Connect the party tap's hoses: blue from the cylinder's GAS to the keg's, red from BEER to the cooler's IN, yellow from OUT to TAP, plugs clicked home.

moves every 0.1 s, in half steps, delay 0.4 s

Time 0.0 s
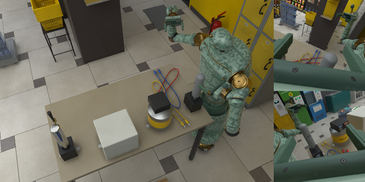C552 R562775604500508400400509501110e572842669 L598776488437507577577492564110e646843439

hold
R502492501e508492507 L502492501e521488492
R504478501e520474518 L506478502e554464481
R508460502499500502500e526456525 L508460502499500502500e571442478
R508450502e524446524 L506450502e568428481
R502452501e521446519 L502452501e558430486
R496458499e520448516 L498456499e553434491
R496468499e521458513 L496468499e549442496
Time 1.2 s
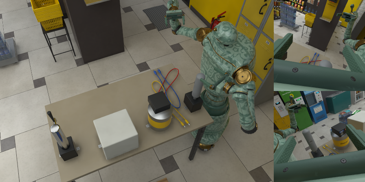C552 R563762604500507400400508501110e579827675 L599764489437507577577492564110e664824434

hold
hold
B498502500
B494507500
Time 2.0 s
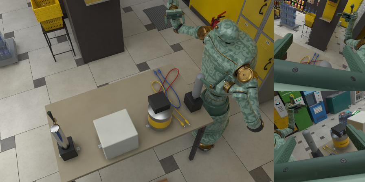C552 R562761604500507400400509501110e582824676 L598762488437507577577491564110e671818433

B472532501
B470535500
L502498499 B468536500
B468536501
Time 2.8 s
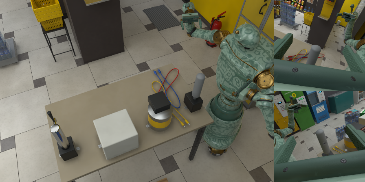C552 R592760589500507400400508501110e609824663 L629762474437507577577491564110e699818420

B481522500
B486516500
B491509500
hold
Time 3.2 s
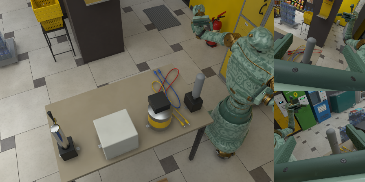C552 R608760582500507400400509501110e627824655 L644762466437507577576491564110e717818412

hold
hold
hold
hold
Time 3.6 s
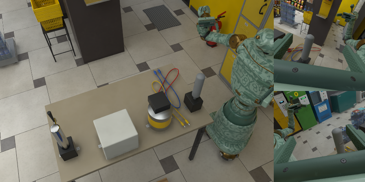C552 R617760578500508400400509501110e635824651 L653762462437507577576491564110e725818408

hold
hold
hold
R502498501
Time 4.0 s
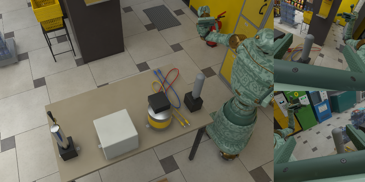C552 R616760578500507400400509501110e636824651 L653762462437507577576491564110e725818408

hold
R504500501500498500500 L501504498
R511498503497492497500 L497522491497498497500
R522496509495484494500 L493544483493496496494
R535494515494474492500 L491564474489494495500
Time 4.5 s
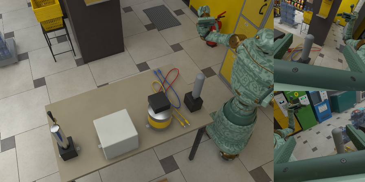C552 R616760578500507400400509501110e636824651 L653762463437507577576491564110e725818408

R542492519492470491500 L489580467488492492490
R544490521491468489500 L486588464486490490500
R543490525491466489497 L486592464486490490496
R541492529492466491500 L486592462486490490500
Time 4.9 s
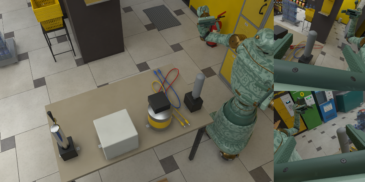C552 R620760580509505401401512492110e635825650 L651769460435511575575492566104e728820408

R539492530492466493500 L486592462484492489496
R538490534490466493500 L488592463484492489500
R535490538490466493500 L486592462486490490497
R532492541491466495500 L486590462487490488500
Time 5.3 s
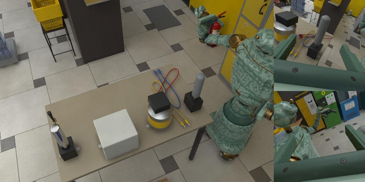C552 R629758585533497406407519467107e633827647 L648788452431522569570494571096e737826412

R527494542490466497497 L488586463487490488500
R521494534490474497500 L492570471490492491500e512508508
R515496525495482496500 L494548479493494494500e507508506
R509498513497490497500 L497524491e503502503
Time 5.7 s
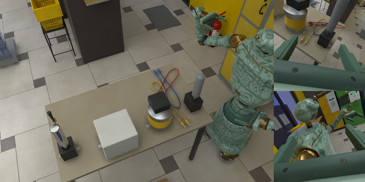C552 R637756593555488417420520444107e631830643 L645809444429534562564496576089e744829415

R503498505498496499500 L501506498497498497497e502498501
R502500501 L502500501498500499500e501498498
Le501498498
hold
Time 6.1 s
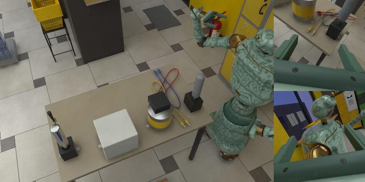C552 R640755599567483428431519430104e629832639 L644822438428542556561497580089e747831417

hold
hold
hold
R501498502500498500500 L501502498
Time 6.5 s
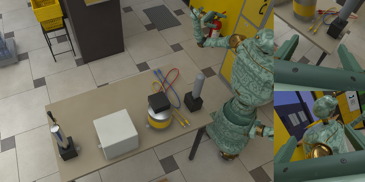C552 R641755600569482430432518429104e629832639 L644823438428543555560498580086e747831417

R504498514498492499500 L497518491499498498500
R507498527494482500500 L493538483495494494495
R509500540490474499500 L491560474492492491500
R510500551489468497497 L489576467491492489497
R506502556489466497500 L491580466491492489500
R501504559488464498500 L491574468490492491500
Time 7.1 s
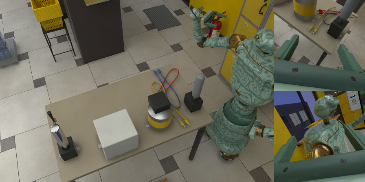C552 R641755600570482430433518428104e629832639 L643823437428543555560498580086e748831417

R497508560486464498500 L493560473492492491500e496510505
R493510558486464498500 L496542480493494494500
R485512558488464498500 L498522491
R479514556487464500497
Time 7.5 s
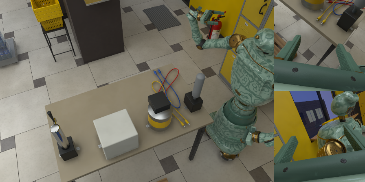C552 R643755611583475450452513413101e626834634 L641840431429552548555498583078e748831417

R473516555487464500500 L500500500
R469518553490464499500
R464520550490464499500
R457522548489462501500
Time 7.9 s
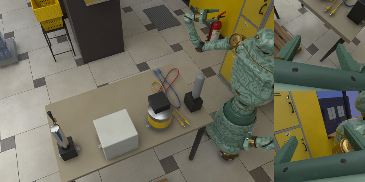C552 R641757623592471473474505404101e623837628 L640850426430557543552500586078e748833418

R451524544491462502500
R449524539492464500497
R444526535491464502500e493498483
R440528534493462502500e491496483
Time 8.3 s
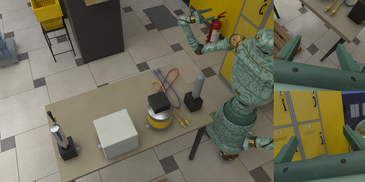C552 R633761636595469505504496400098e621838622 L640850426430557542552500586078e748833418

R435526529493462502500e489496480
R432528524493464504500
R429530521493464504500
R426530517493462504497
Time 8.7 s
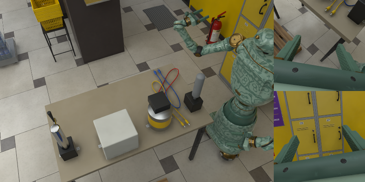C552 R621767645590471533531490406095e618837616 L640850426430557542552500586078e748833418

R423532512493462504500
R422532508493464504497
R420536503493464504500
R419538499492464506500
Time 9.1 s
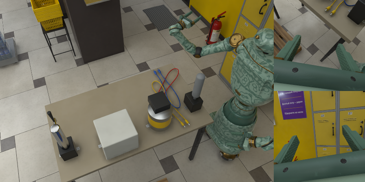C552 R606773650578475558556486418095e616836612 L640850426430557542552500586078e748833418

R418542496490464505500
R417548492488464505500
R416554487488464505500e496498486
R417560484486464504496
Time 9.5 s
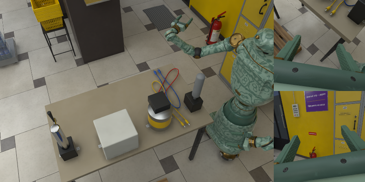C552 R588780652559480578577484438090e614834608 L640850426430557542552500586078e748833418

R420570480484464504500e498502485
R427578478482466503500e501506482
R435586472478470504500e504508487
R445592469476472503497e504512493
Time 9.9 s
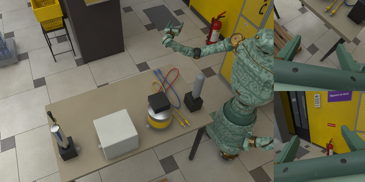C552 R570791650537489592591483462090e612833605 L640850426430557542552500586078e748833418

R453598467476474503500
R465600464475476501500
R473602457472478502500
R482600449472480502496
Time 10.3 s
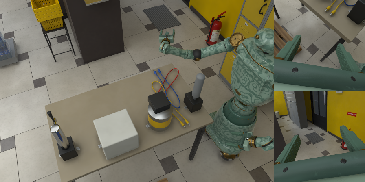C552 R553808644514503599597482487086e612833602 L640850426430557542552500586078e748833418

R490598443472480502500
R495594440472482504500
R499590433470482503500e525530493
R503588428470482503497e526530495
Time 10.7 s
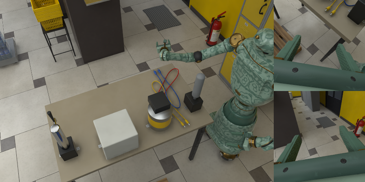C552 R545827637498519598598482506083e614838600 L640850426430557543552500586078e748833418

R507582429470482503500e529530492
R511574430470484503500
R510558440474486505500
R507542456480490502500
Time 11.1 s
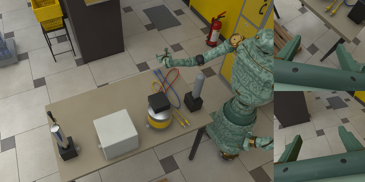C552 R543851622481541589596488526079e620845597 L640850426430557543552500586078e748833418

R504522478489494501500
hold
hold
hold
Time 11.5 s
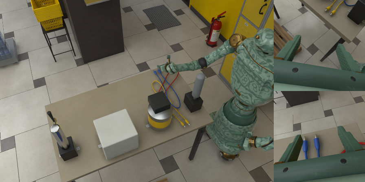C552 R545868607470558575592498539076e626851595 L640850426430557543552500586078e748833418

hold
hold
hold
hold
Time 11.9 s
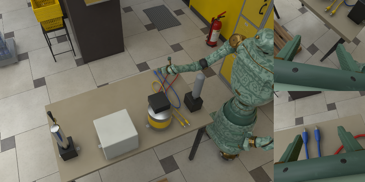C552 R546871604467562572591500542076e627852595 L640850426430557543552500586078e748833418

hold
R488518511498500499460
R477538522496500499460
R472554525496498499464
R475558522
R485552514
R496540507
R499522502
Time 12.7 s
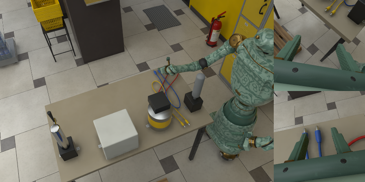C552 R543875606468563571591500541036e626851595 L640850426430557543552500586078e748833418

hold
hold
R502500501500500500471
hold
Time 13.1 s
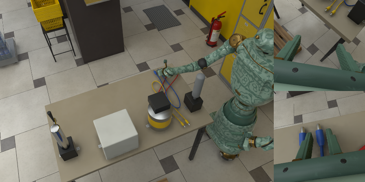C552 R539886610468563570591500542029e626851594 L640850426430557542552500586078e748833418

hold
R500500500
hold
hold
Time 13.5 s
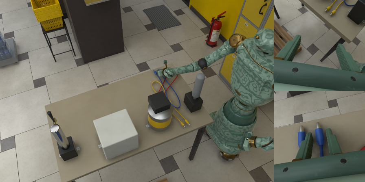C552 R539887610467563570591500542028e626851594 L640850426430557543552500586078e748833418

R501478498500498500500
R499458496499496502500e500500515
R493450494505490506500
R487452494508484509500
R481462492511480512500
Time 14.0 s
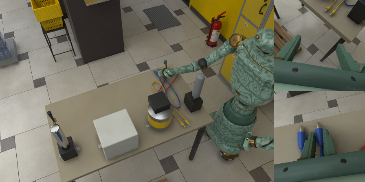C552 R539886609467563570591500542016e626851594 L640850426430557543552500586078e748833418

R477472493512476516500
R477482493512472516500
R479486492510472516500
R484490491506478514500
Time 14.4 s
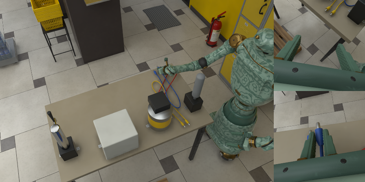C552 R537876608458559569586503551016e627852597 L640850426430557543552500586078e748833418

R490494493505484510500
R495496496503492505500
hold
hold
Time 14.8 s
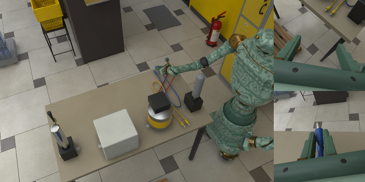C552 R532873606439548563574507567016e631855601 L640850426430557543552500586078e748833418

R497496497503492505500
R493494494505484512500
R492490491506476516500e522506538
R490488491507470519500
